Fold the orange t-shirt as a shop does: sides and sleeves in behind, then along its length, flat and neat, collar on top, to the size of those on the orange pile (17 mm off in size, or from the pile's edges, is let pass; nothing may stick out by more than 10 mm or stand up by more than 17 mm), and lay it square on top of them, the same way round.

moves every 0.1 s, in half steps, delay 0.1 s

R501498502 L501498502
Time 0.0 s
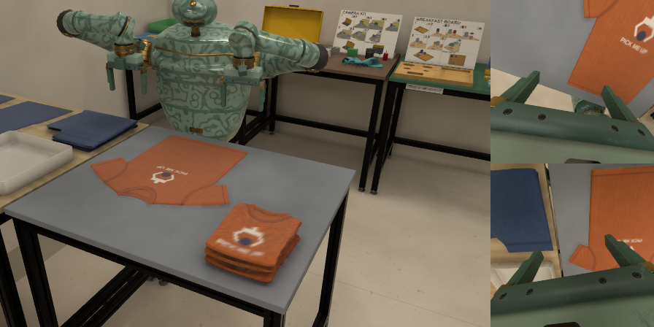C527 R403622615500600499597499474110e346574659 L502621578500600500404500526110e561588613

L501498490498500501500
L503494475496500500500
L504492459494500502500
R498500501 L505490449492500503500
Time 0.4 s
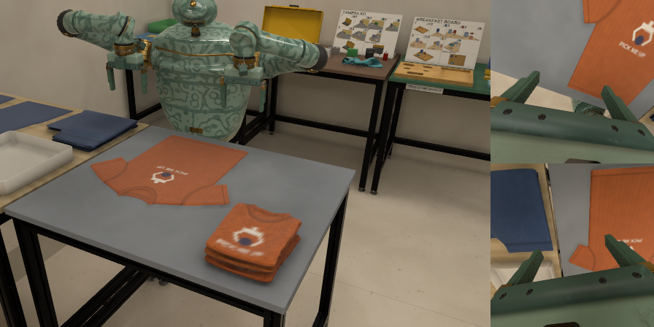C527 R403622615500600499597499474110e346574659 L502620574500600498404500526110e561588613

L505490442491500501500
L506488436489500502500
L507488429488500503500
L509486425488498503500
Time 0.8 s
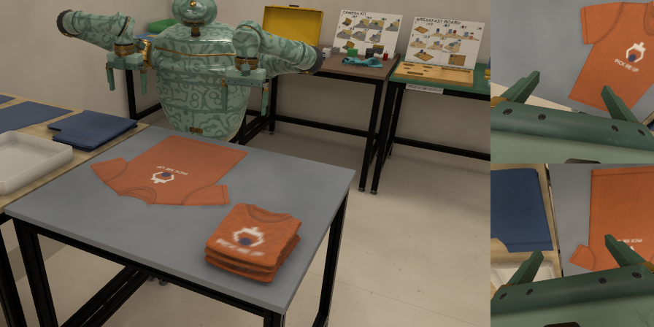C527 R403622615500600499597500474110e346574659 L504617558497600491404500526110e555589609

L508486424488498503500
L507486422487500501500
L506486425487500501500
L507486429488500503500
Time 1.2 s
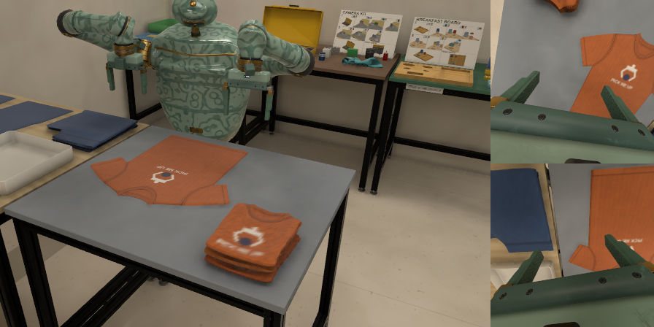C527 R403622615500600499597500474110e346574659 L505615543496599484403500526110e549590605

L507486434488500503500
L506488439487500501500
L504490447489500502500
L504490455491500501500
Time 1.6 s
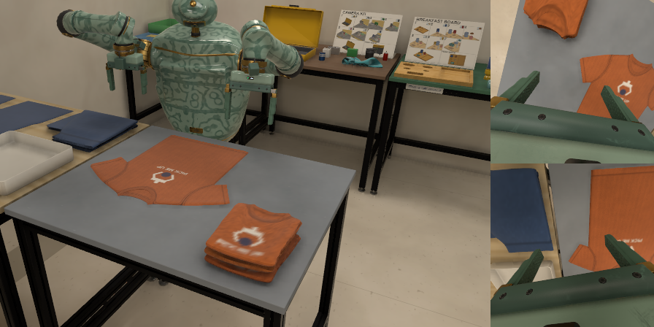C527 R403622615500600499597500474110e346574659 L506612529493597477403500526110e540590601

L502492470493498500500
hold
hold
hold
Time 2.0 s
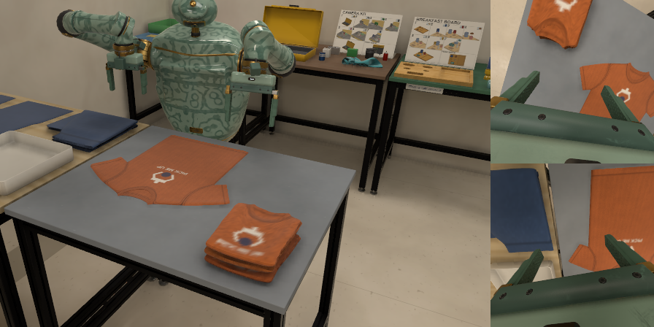C527 R403622615500600499597500474110e346574659 L507611523493596474403500525110e533589599

hold
hold
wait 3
B500500498
B500500487
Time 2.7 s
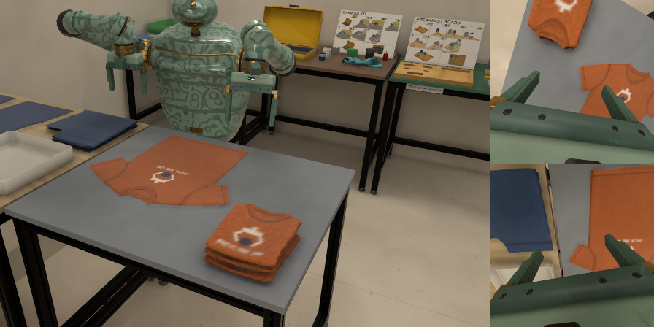C527 R403622615500600499597500474110e346574659 L507611523493596473403500525110e534589600

L499496503 B500500470
B500500457
B500500452
B500500455
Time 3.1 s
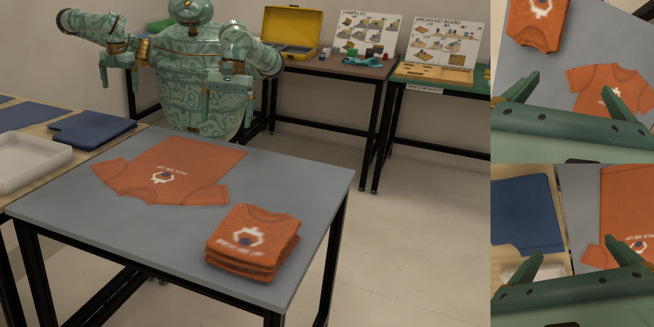C527 R393622622500600499594500465110e342574668 L487611520490596474406500535110e524589594

B500500470
hold
hold
R514508503501512502500 L493506500499512498500
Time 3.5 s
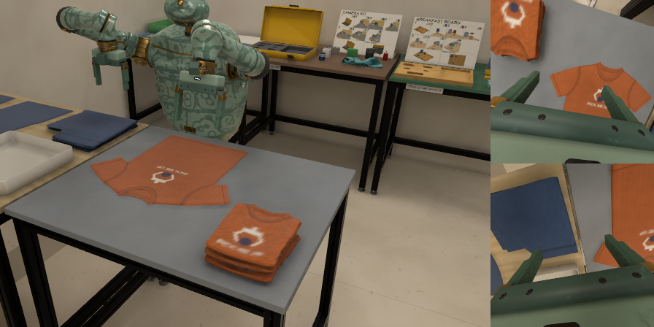C527 R386622627500600499591499458110e337574680 L472611519489596475409500542110e512589589

R522518505501524502496 L478514502497524495495
R525520503500528500500 L472516501496528493500
R528520503500528500496 L475516502496528493497
R528520506500530500500 L475516502496528493500
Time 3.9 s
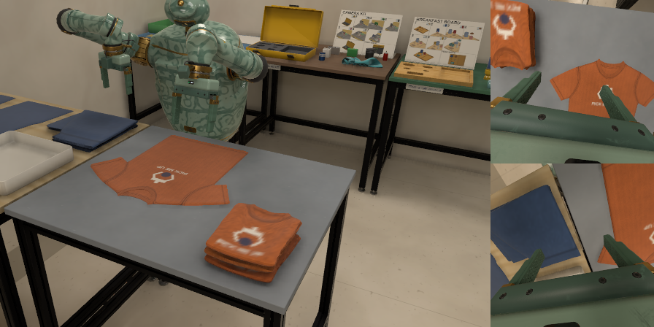C527 R391626628500600500582500443103e339575677 L468614519488596475418505556103e510591589

R527520504500530500500 L475516502496528493497
R527520504499530498500 L473518503496530493500
R529522505499530498495 L473518503496530493500
R529520505500530500500 L473518503495530492500
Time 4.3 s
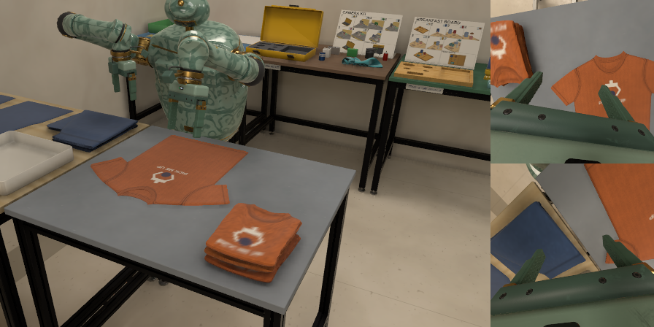C527 R397630628500600500566500425098e340578673 L462618519488596474433511573100e508594588

R528520503500530500500 L473518503495530492495
R527520504500532500500 L473518503496530493500
R527520504500532500495 L474518505496530493497
R528520503500532500500 L474518505495530492500
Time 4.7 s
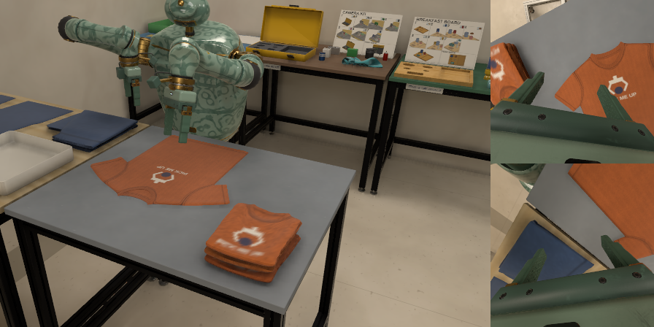C527 R404636629500600500544500410093e343581667 L456623520488596474455518588092e504597588

R528520503500532500500 L473518506495530492497
R527520504499532498500 L473520506495532492500
R527520504497534499495 L474518505495532492500
R527520504500534500500 L476518506495532492500
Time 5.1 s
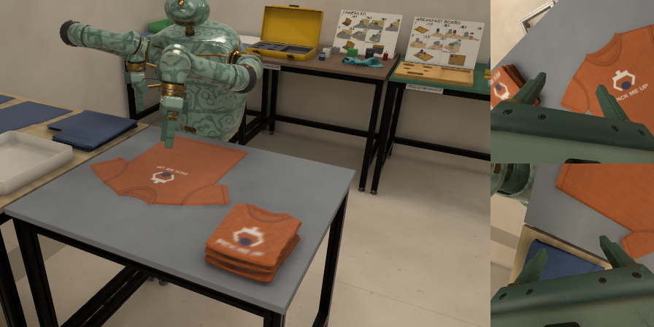C527 R410640629500600500523500403088e345583663 L450627521488595473476524594089e502600587

R528520503500534500497 L474520507495532492495
R527520501500534500500 L476520506495532492500
R527518501500534500497 L474520507496532491497
R525518503500534500500 L475520509496532491500
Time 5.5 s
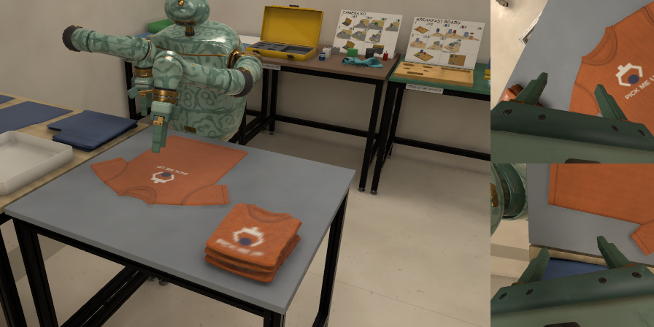C527 R416645629500600500496500400082e349587658 L444632522487595472502528596081e499603587

R525518503498534501500 L475520509495534492497
R525518503498534501500 L475520509495534492500
R525518503500536500495 L476522511496532491497
R525516503499534498500 L474520512496532491500
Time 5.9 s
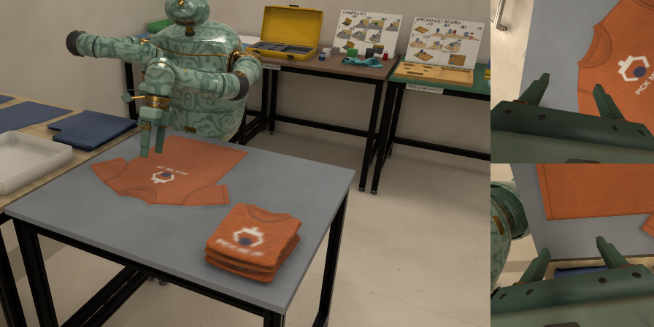C527 R421649630499600500469500405077e353590654 L439637524487595472529530591075e496606587

R525516503499534498497 L477520512493532490500
R524516504500534500500 L479522511493532490500
R523516502500536500497 L477522512496534491495
R522516500500536500500 L475520514496534491500
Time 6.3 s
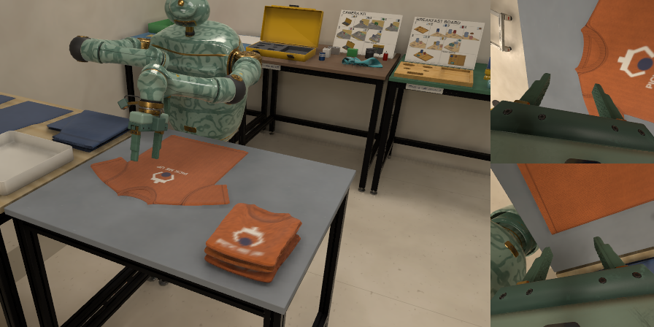C527 R427653630500600500445500417071e357594650 L433642526487595472553530579070e494609588

R522514500500534500497 L477520512496532491497
R524514501498534501500 L479520511495532492500e491506501
R522514500498534501500 L479520511495534492497
R522514500500534500500 L479520511496534491500
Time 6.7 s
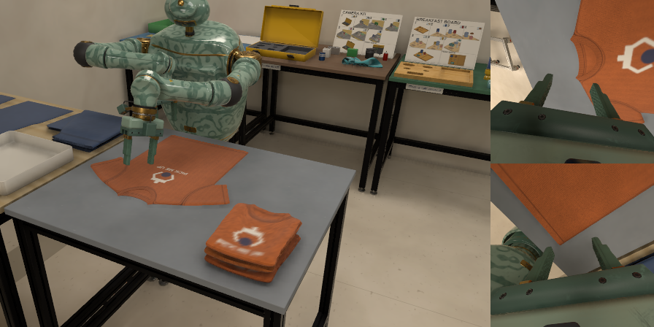C527 R432657630500600500425500434068e361598647 L428647529487595472573528562064e491611588

R520514501500534500495 L477522512496532491500
R520514501500534500500 L478522514495532492500
R520512501500532500497 L480520513495532492495
R522510500499532498500 L480520513496530491500
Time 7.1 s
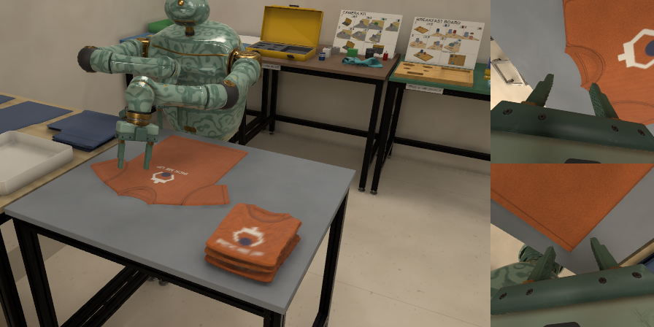C527 R436660630500600501410500456060e365602644 L423652531487595472588524540059e488614589

R519512500499532498497 L480520513496530491500
R517512501498532501500 L480520513496532491500
R517512501498532501500 L482518512495530492495
R519510500500532500500 L483518514495530492500
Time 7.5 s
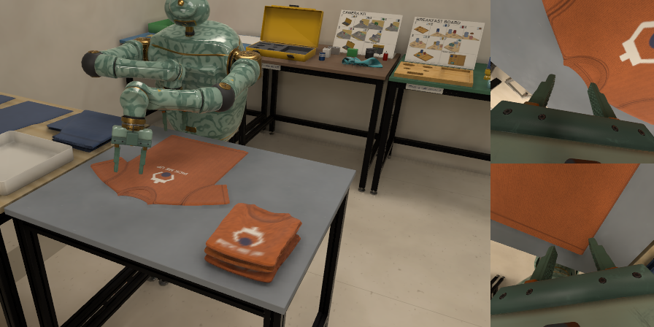C527 R440663629500600500402500480057e369606643 L419657534487595472597518517054e485616590

R516510499500532500495 L481520515496530491500
R516510499500532500500 L481520515497530492500
R516508499500530500500e516524495 L483518514496530493495
R516508502500530500500 L484518513495528492500
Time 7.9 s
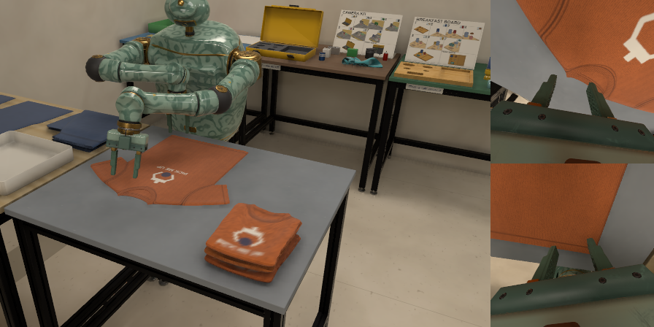C527 R444665629500600500400500505052e372609641 L415661537487595472599512494049e483619591

R514508500500530500495 L483518514496528491500
R513508499500528500500 L484516515497528492500
R514508500500528500500 L485518514496528493496
R514506500498528501500 L485518514496526493500
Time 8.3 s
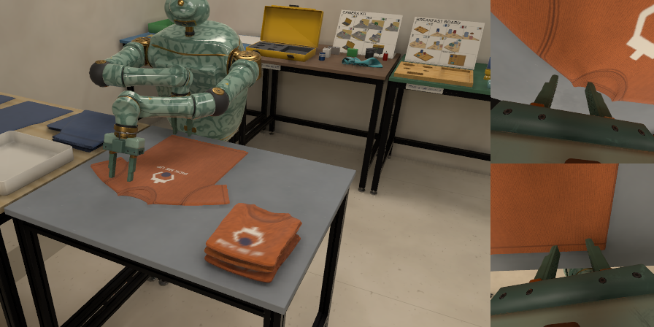C527 R447667629500600501404500528047e375614640 L411666540487595472596505472045e480621592

R512506500498526501500 L485516514497524492500
R507504500500516500500 L492508510497516495500
R503500501500506500503
hold
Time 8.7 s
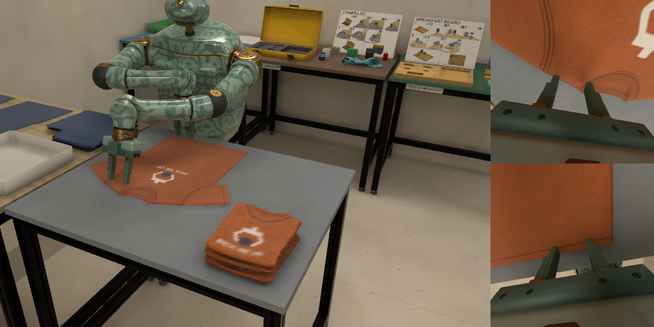C527 R449669628500600500409500542048e378616640 L409669542487595472591499458045e479623593

R500498500500498500495
hold
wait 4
R499498503
hold
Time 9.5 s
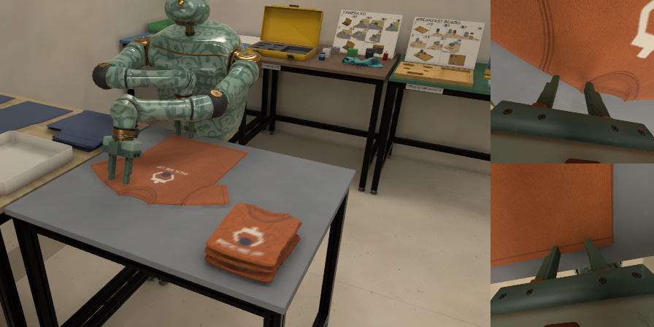C527 R449668628500600500409500542045e378616640 L409669542487595472591500458045e479623593

hold
hold
R501502502 L500500500
R501506502499502498500 L498504501501500502500
R503510501 L497508502
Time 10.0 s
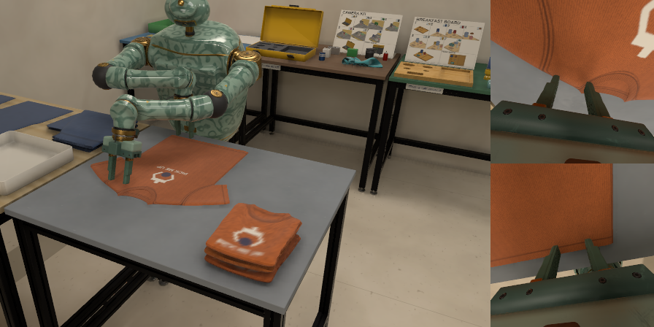C527 R449669629500600500409500542045e378616640 L409669542487595472591500458045e479623593

R502510499 L497508502
R503510501 L498508501
R501510502 L498508501
R501508502 L499508503
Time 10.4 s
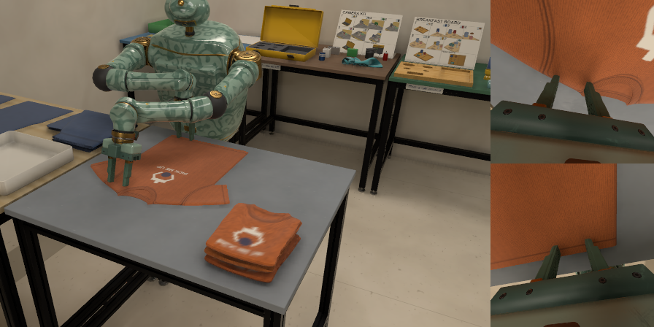C527 R449671628501600500409501542045e378618640 L408671542487595472591500458045e478624593

R500508500 L499508503
R500510500 L501508502
R500510500 L501510502
R500494500 L500498500
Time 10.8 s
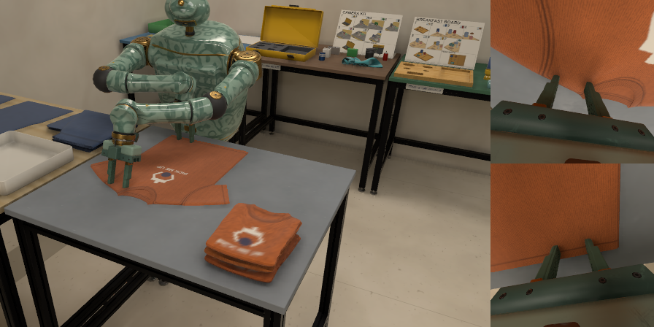C527 R449673628500600500409500542045e378619640 L408672542487595472591500458045e478625594

hold
hold
hold
hold
hold
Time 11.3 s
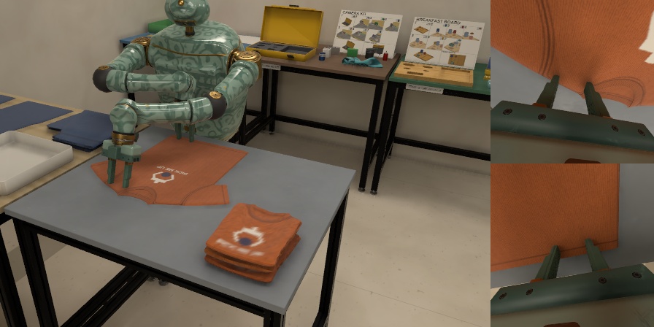C527 R449673628501600500409500542045e378619640 L408672542487595472591500458045e478625594

R499500503 L499500503
R499502503 L499502503
R500504500 L500504500
R500504500 L500504500
R500504500
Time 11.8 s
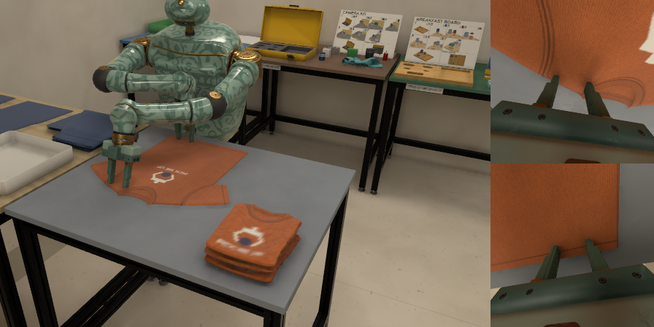C527 R449673628500600500409500542045e378619640 L408672542487595472591500458045e478625594

R500506500
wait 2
L500506500
hold
R500504500
hold
R500504500500500500492 L500504500502500499490
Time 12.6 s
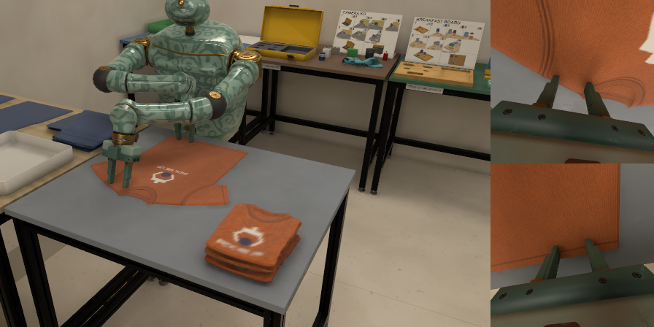C527 R449673628500600500409500542045e378619640 L408672542487595472591500458045e478625594

L500504500502500499490
hold
L501506502500500500504
hold
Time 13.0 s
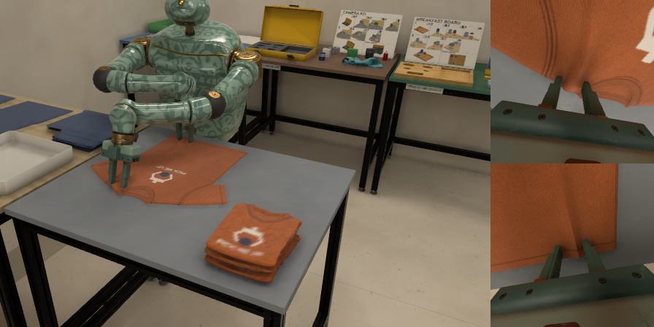C527 R449673628500600500409500543037e378619640 L408672542487595472591500458039e477625594

hold
R500504500500500500495 L502506499500500500492
hold
hold
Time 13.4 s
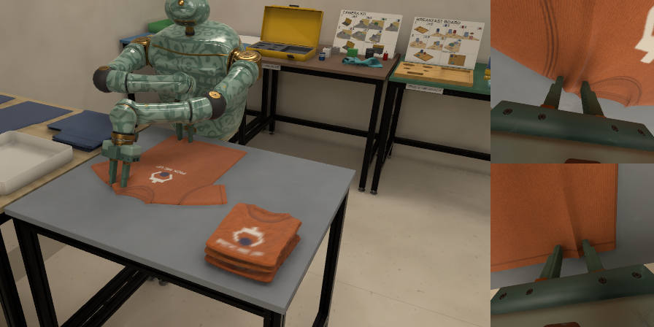C527 R449673628500600500409500543032e378619640 L408672542487595472591500458032e478625594

hold
R500504500500500500494 L500506500500500500495
hold
hold
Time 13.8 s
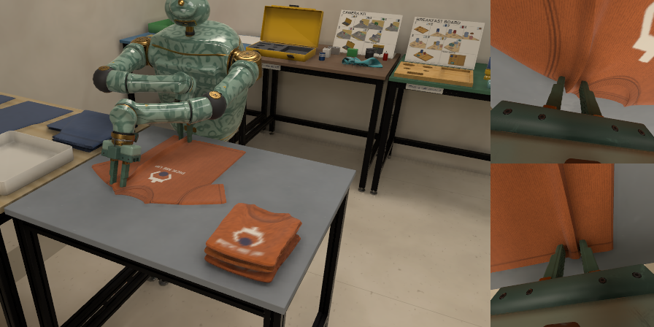C527 R449673628500600500410500543027e378619640 L408672542487595472591500458027e478625594

hold
R500506500500500500494 L500504500503500501494
hold
R500504500 L500506500
hold
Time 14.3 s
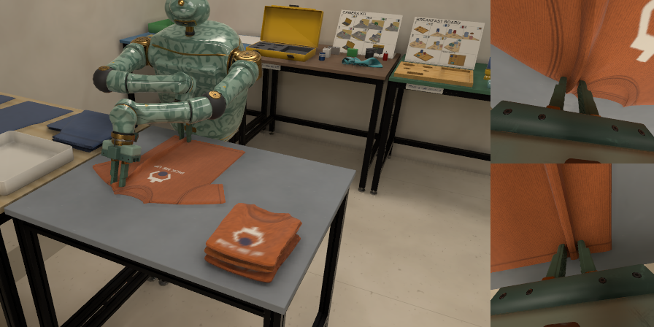C527 R449673628500600500410500543021e378619640 L408672542487595472591500458021e477625594

R500504500500500500495 L500506500500500500495
hold
hold
hold
R500506500500500500493 L503506501500498500494
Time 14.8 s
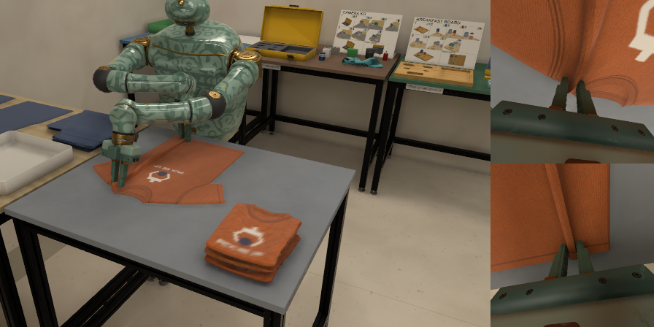C527 R449673628500600500410500543016e378619640 L408672542487595472591500458016e478625594

hold
R501504502
L500506500
R500504500500500500497 L500506500500500500497
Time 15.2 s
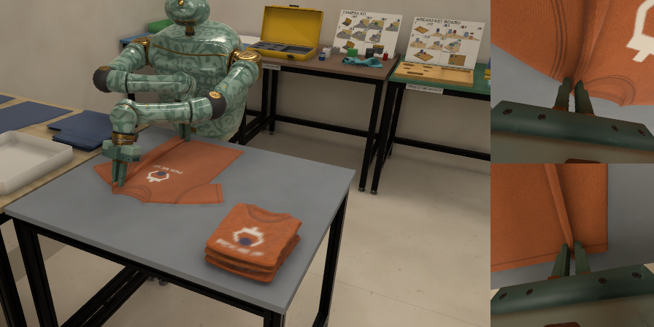C527 R449673628500600500410500543010e378619640 L408672542487595472591500458011e478625594

hold
R500506500500500500503
hold
R500504500500500500495 L500506500502500499495
